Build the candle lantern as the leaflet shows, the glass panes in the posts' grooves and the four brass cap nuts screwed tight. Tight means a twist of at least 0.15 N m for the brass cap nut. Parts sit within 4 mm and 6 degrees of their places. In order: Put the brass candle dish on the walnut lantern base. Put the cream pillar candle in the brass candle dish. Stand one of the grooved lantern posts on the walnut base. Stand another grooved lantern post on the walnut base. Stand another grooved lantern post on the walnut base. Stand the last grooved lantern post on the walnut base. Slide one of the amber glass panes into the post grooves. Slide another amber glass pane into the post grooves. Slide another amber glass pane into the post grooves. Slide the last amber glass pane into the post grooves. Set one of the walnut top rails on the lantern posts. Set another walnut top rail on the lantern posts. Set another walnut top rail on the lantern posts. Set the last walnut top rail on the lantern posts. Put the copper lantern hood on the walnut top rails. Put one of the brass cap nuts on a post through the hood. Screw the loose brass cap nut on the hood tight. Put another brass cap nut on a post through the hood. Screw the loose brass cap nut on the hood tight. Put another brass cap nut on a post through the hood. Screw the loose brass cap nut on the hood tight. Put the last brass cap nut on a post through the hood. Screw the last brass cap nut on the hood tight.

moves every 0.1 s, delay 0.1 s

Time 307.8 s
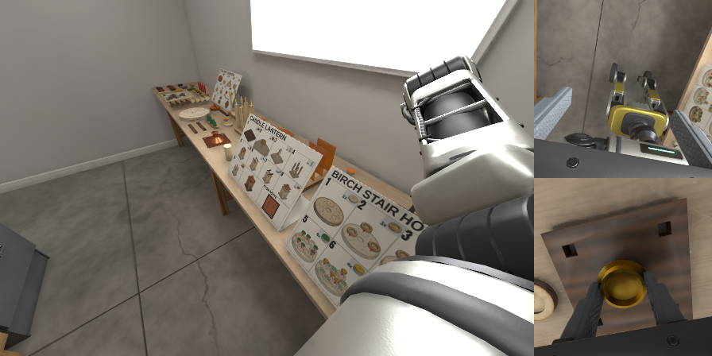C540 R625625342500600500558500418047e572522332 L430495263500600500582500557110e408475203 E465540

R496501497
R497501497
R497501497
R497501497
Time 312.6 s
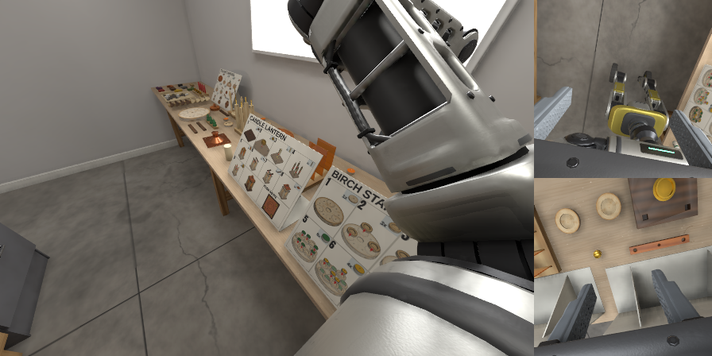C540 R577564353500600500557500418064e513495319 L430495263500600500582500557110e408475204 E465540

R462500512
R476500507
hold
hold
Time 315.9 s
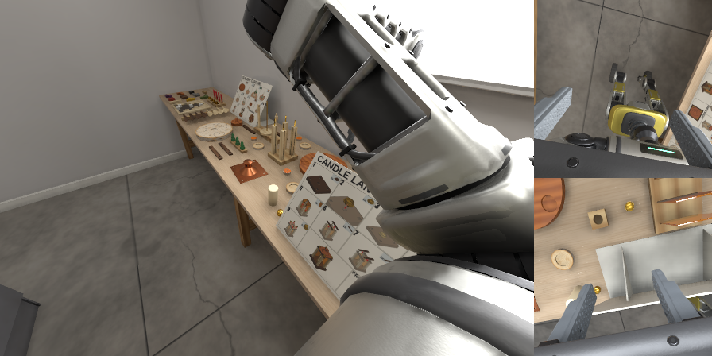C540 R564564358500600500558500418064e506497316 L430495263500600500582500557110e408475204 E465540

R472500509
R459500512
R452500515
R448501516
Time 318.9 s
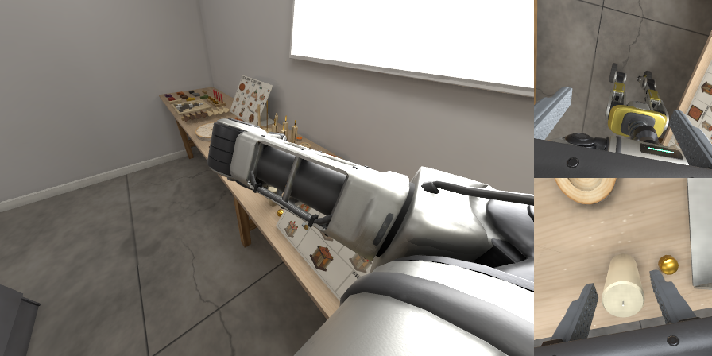C540 R506627376500600500556500417060e489540314 L430496263500600500582500557110e408475203 E465540

hold
hold
hold
hold
R500499500500500500460
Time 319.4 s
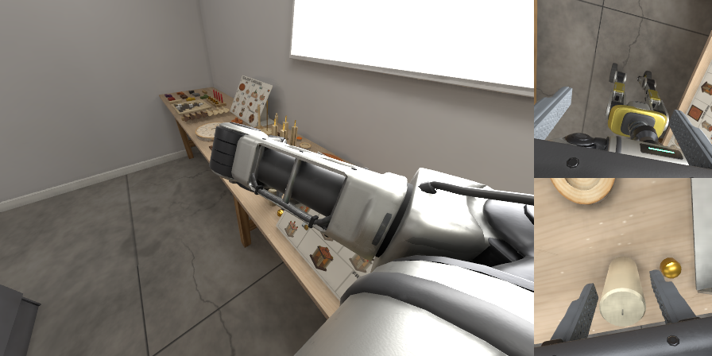C540 R506628376500600500556500417060e489540314 L430496263500600500582500557110e408475203 E465540

R500500500500500500460
R500500500500500500460
R500500500500500500490
R500499500500500500490
R500495500500500500490
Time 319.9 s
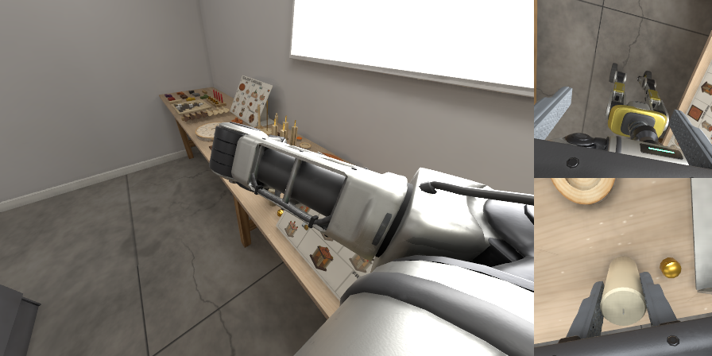C540 R506627376500600500556500417039e489540314 L430496263500600500582500557110e408475203 E465540

R500488500
R500478500
R500470500
R500460500
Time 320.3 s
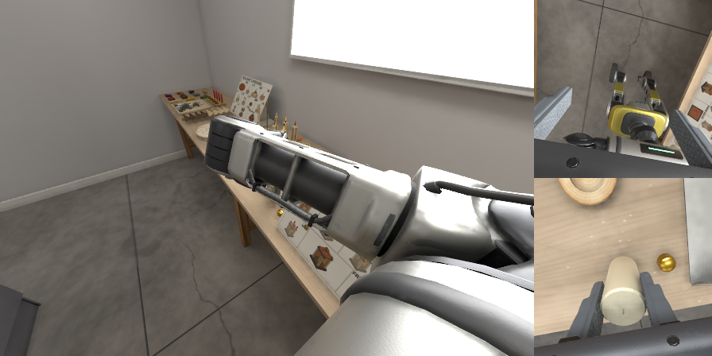C540 R506619376499600501556501417039e487535312 L430496263500600500582500557110e408475203 E465540

R500452500e496471493
R500448500e497469492
R500448500e499471493
R500447500500499500500
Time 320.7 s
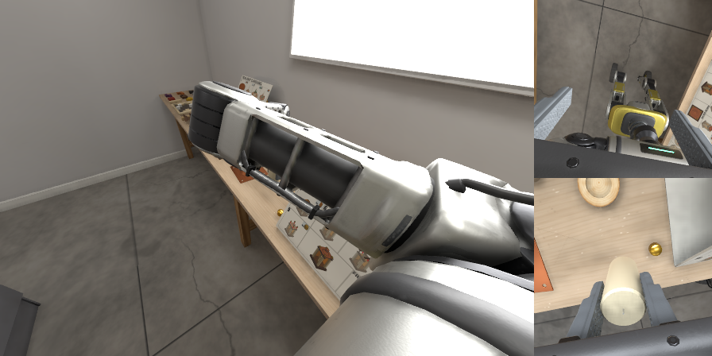C540 R506597376499600501556501417039e486523309 L430495263500600500582500557110e408475204 E465540

R502447500
R505448498
R510450497
R517452495
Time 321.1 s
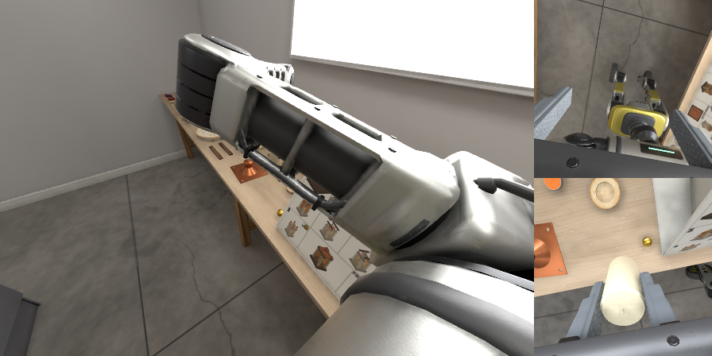C540 R508575375499600501557501418039e487512306 L430496263500600500582500557110e408475204 E465540

R524456493
R533463490
R540470488
R545479486499500499500e513481502
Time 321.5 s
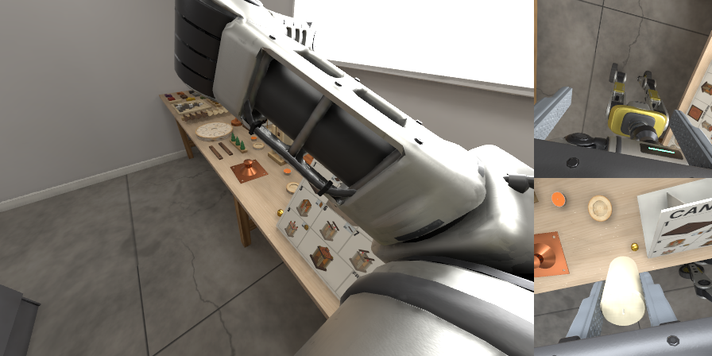C540 R522558371499600501557501418039e490503306 L430496263500600500582500557110e408475204 E465540

R547486485
R549493485
R550497485
R551499485
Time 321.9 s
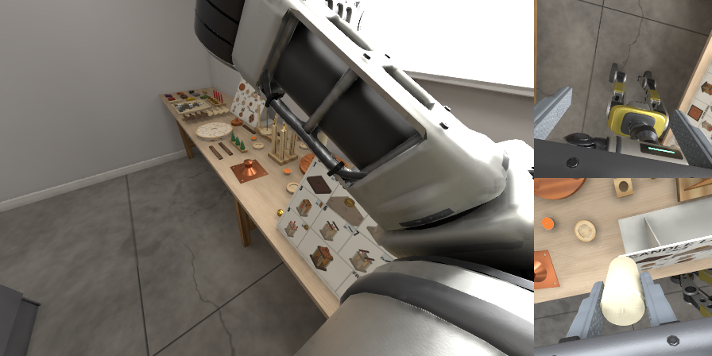C540 R543554364500600500557500418039e497497309 L430496263500600500582500557110e408475203 E465540

R550499484
R545500486
R538500488
R522500493
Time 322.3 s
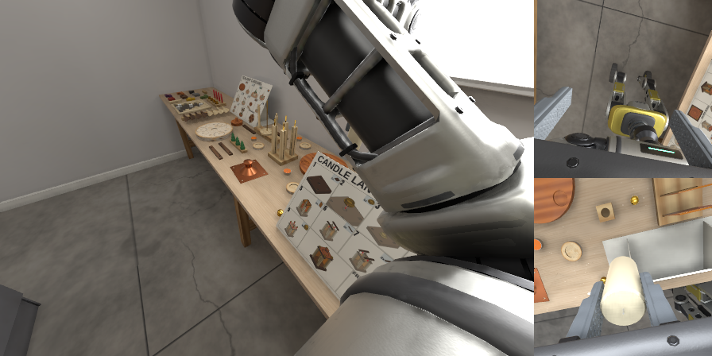C540 R562554358500600500557500418039e506493314 L430495263500600500582500557110e408475203 E465540

R507500498
R500499500
hold
B499500500
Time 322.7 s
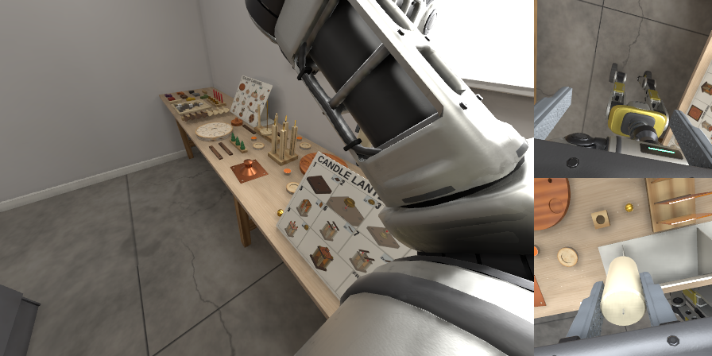C540 R564554358500600500557500418039e507493314 L430496263500600500582500557110e408475203 E465540

B494500500
B486500500
B475500499
B465500499
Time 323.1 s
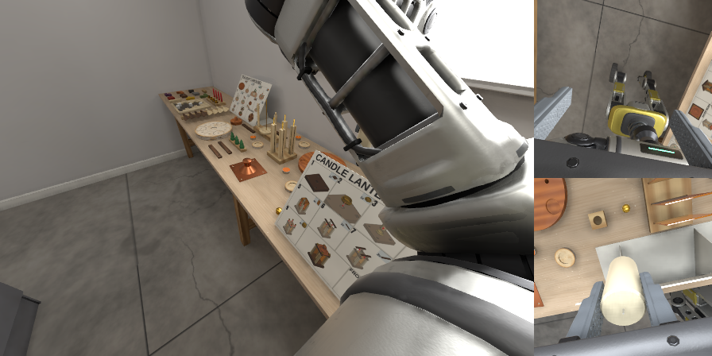C540 R564554358500600500557500418039e507493314 L430496263500600499582500557110e408475203 E465540

B457500499
B449500499
B443500498
B438500498
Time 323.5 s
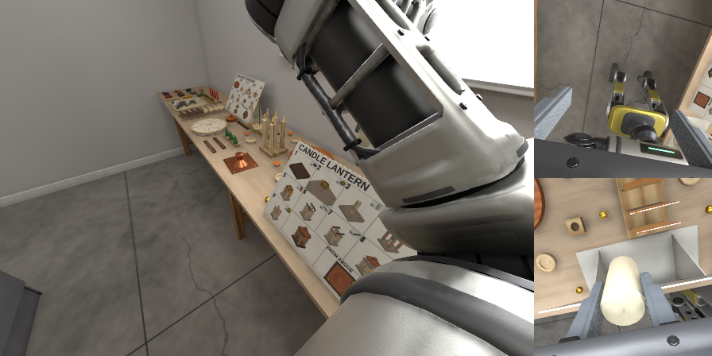C540 R564554358500600500557500418039e507493314 L430496263500600499582500557110e408475203 E465540

B434500498
B432500499
B432500499
B433500498
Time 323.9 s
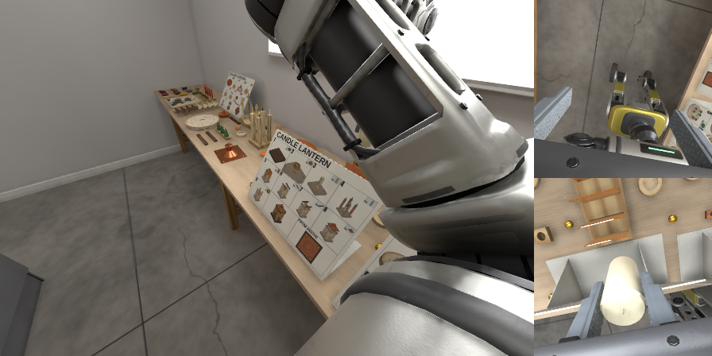C540 R564554358500600500557500418039e507493314 L430495263500600500582500557110e408475204 E465540

B435500498
B439500499
R500500500500499500500 B445500499
B452500499
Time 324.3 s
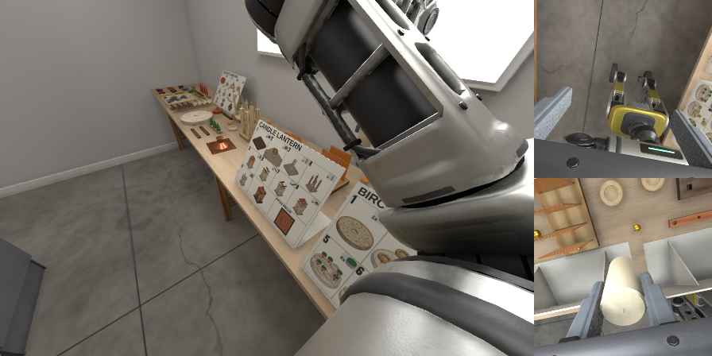C539 R564554358500600500557500418039e507493314 L430495263500600500582500557110e408475204 E465540

R499500501500500500500 B460500499
B469500499
B479500499
B489500499
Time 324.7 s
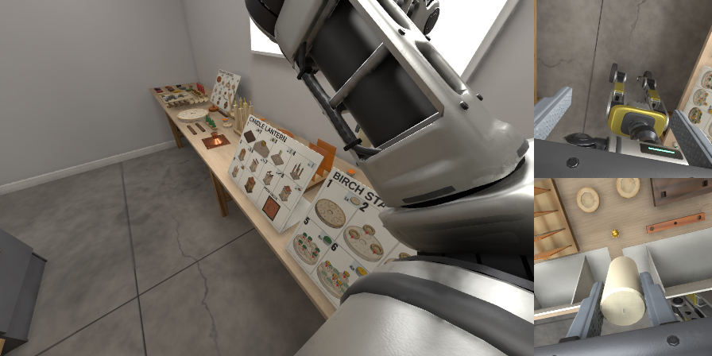C539 R564554358500600501557501418039e507493314 L430495263500600500582500557110e407475204 E465540

hold
hold
hold
hold
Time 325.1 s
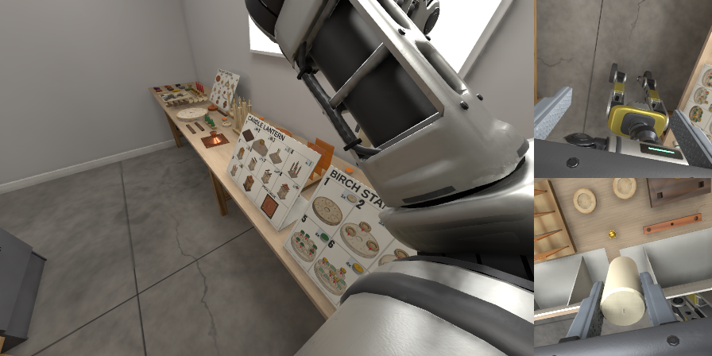C540 R564554358500600500557500418039e507493314 L430496263500600500582500557110e408475203 E465540

hold
R513500496
R528500492
R541500487
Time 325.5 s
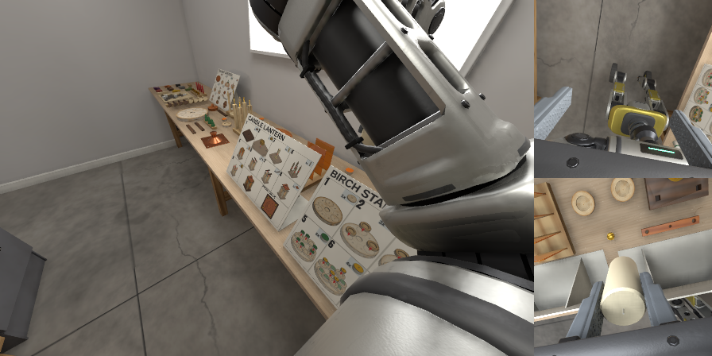C540 R570554356500600500557500418039e511492316 L430496263500600500582500557110e408475203 E465540

R548500485
R551500484
R552501484
R551505485
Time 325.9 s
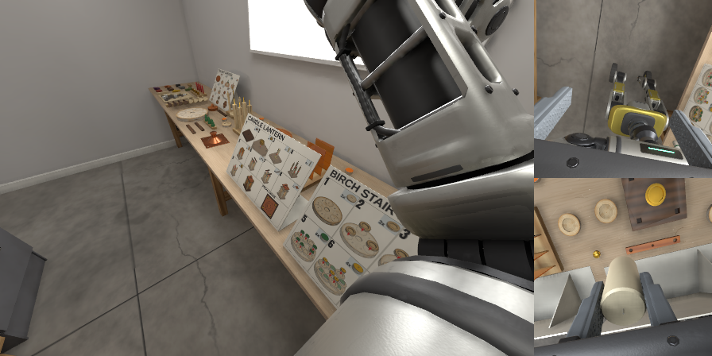C540 R591554349500600500557500418039e526489321 L430496263500600500582500557110e408475203 E465540

R550510485
R547518485
R544526487
R536535490e537510507
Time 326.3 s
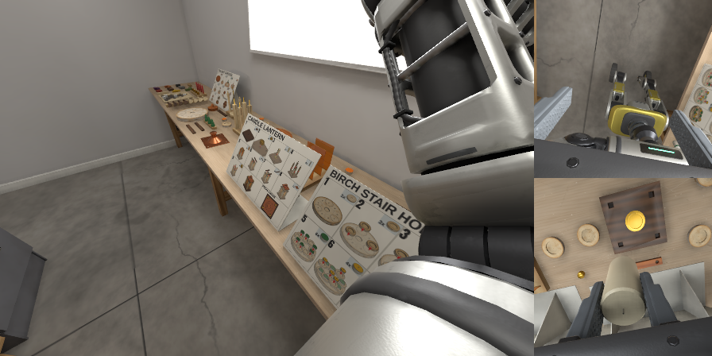C540 R612562343500600500557500418039e544491325 L430496263500600500582500557110e408475204 E465540

R528543491
R520548494500499499500
R513551496
R506552498
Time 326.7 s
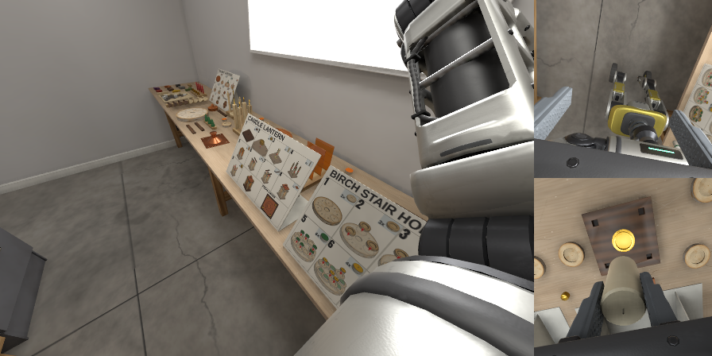C540 R622582340500600500558500419039e557498328 L430496263500600500582500557110e408475203 E465540

R501553500
R500552500
R500549500
R500540500
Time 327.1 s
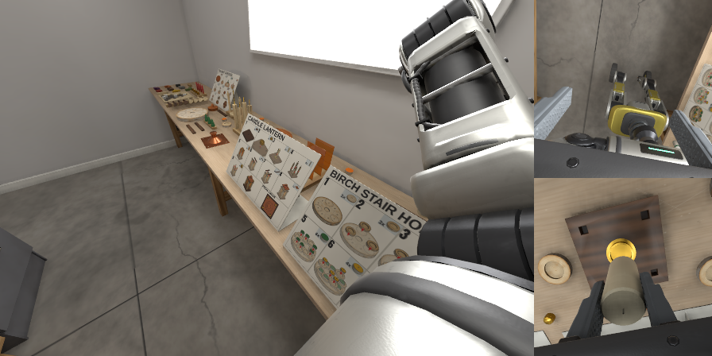C540 R622605340500600500558500419039e564508331 L430496263500600500582500557110e408475203 E465540

R500529500
R499514500
R499504500
hold
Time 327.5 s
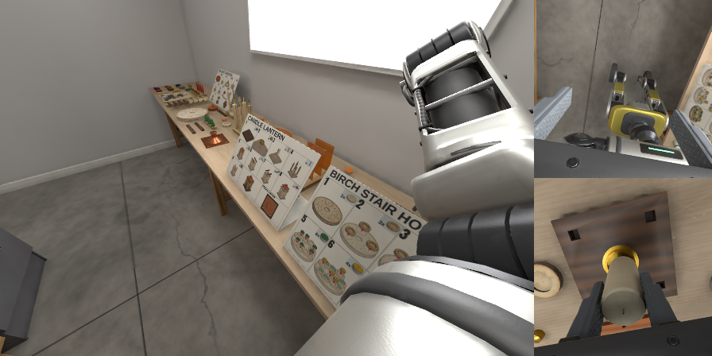C540 R622613340500600500558500419039e567512331 L430496263500600500582500557110e408475203 E465540

R500499500
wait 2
R500500500
R499502501
R499504502
R499505502
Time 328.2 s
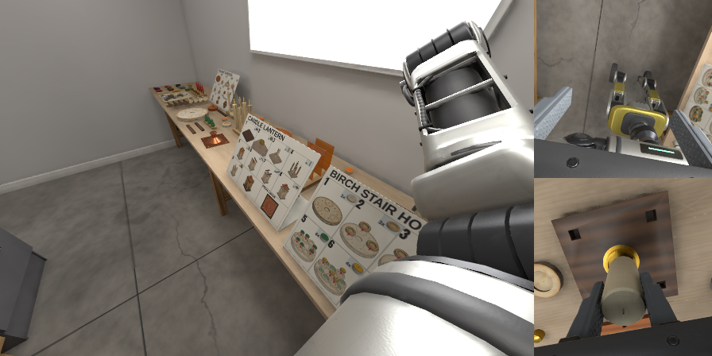C540 R622614340500600500558500419039e567513332 L430496263500600500582500557110e408475203 E465540

R499505501
R500504500
R500504500
R500505500
